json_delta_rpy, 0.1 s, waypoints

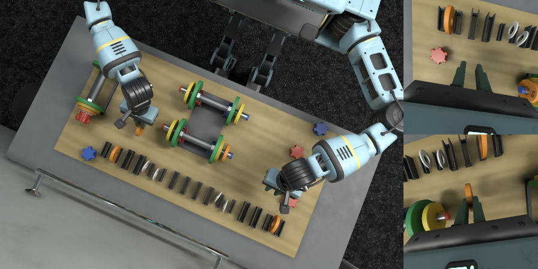R 605 -228 115, 33 -1 -94, 0 -100 1, 11. L 631 269 125, 29 -2 -96, -6 -100 0, 22. Base. Camera 664 36 1160, -10 -5 -99, -40 92 -1

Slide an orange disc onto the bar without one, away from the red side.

{"right": {"position": {"x": -29.3, "y": 41.8, "z": 0.0}, "rotation": {"roll": 0.3, "pitch": -0.6, "yaw": 0.0}, "grip": 0.00}, "left": {"position": {"x": 70.3, "y": 63.7, "z": -10.0}, "rotation": {"roll": 0.2, "pitch": -0.3, "yaw": 0.0}}, "base": {"forward": 0.1, "left": 0.1, "turn_left": 0.0}}
